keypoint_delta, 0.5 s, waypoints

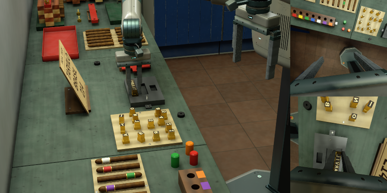R -66 884 1677, 0 100 0, -99 0 -17, 26. L 294 595 1266, 0 100 0, -51 0 86, 128. Base. Camera 921, -1 48 88, 100 3 0

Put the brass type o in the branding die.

R500468497496500500505500501 L500500500 B500500500
